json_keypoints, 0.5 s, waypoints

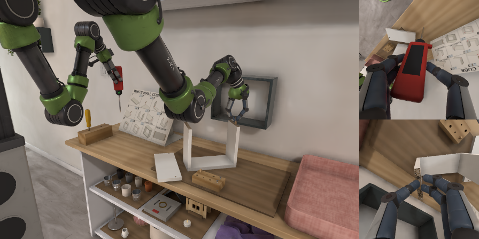R 722 -235 1023, 0 0 -100, -69 72 0, 2, tips 0 -6 144, 12 16 146, -12 9 146. L 503 271 1175, 29 -37 -88, 70 71 -7, 35, tips 0 19 141, 12 -33 148, -12 -32 148. Base. Camera -209 -552 1314, 79 53 -30, 56 -83 1
{"right": {"points": [722.6, -235.1, 1143.4, 730.0, -242.9, 1023.4, 714.9, -227.2, 1023.4], "thumb": [0.0, -6.5, 144.4], "index": [11.5, 15.9, 145.5], "middle": [-11.5, 8.9, 146.4]}, "left": {"points": [468.7, 315.4, 1281.3, 522.1, 290.5, 1173.2, 483.7, 251.9, 1177.0], "thumb": [0.0, 19.4, 141.0], "index": [11.5, -32.7, 147.8], "middle": [-11.5, -31.9, 147.8]}, "base": [0.0, 0.0, 0.000]}

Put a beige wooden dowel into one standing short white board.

{"right": {"points": [722.4, -234.6, 1138.4, 729.3, -241.8, 1018.4, 715.4, -227.3, 1018.4], "thumb": [0.0, 0.1, 141.1], "index": [11.5, 16.1, 145.6], "middle": [-11.5, -1.7, 141.7]}, "left": {"points": [468.4, 315.3, 1282.3, 516.6, 285.2, 1174.7, 488.6, 257.1, 1177.5], "thumb": [0.0, -13.3, 121.3], "index": [11.5, 0.9, 137.4], "middle": [-11.5, 0.8, 137.4]}, "base": [0.0, 0.2, 0.000]}
